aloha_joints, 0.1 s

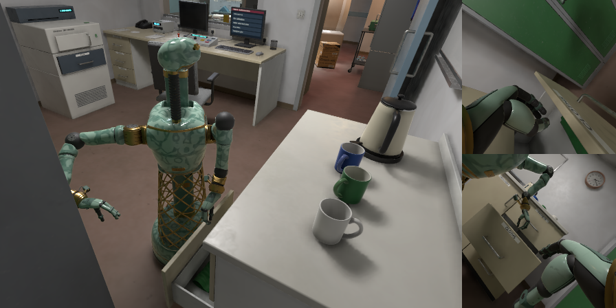R joints 100 88 47 91 -3 -58 -117, 339 -259 640, 22 51 -83, 34 76 56, 81, tips 13 -11 103, 18 89 104, 4 89 105. L joints 137 1 2 138 -21 44 -18, 369 128 633, 18 9 -98, -81 58 -10, 6, tips 13 -31 103, 18 -50 104, 4 -51 104. Torso joints 421. Camera 1094 84 1440, -82 13 -56, 12 99 6
[2.389, 0.011, 0.035, 2.405, -0.362, 0.771, -0.316, 0.08, 0.013, -0.031, 0.103, 0.018, -0.050, 0.104, 0.004, -0.051, 0.104, 1.750, 1.533, 0.819, 1.591, -0.052, -1.004, -2.050, 1.00, 0.013, -0.011, 0.103, 0.018, 0.089, 0.104, 0.004, 0.089, 0.105, 0.421]

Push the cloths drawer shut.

[2.381, 0.122, 0.103, 2.404, -0.253, 0.731, -0.499, 0.15, 0.013, -0.027, 0.104, 0.018, -0.052, 0.106, 0.004, -0.051, 0.104, 1.748, 1.533, 0.818, 1.586, -0.048, -1.009, -2.053, 1.00, 0.013, -0.010, 0.103, 0.018, 0.090, 0.104, 0.003, 0.089, 0.106, 0.421]
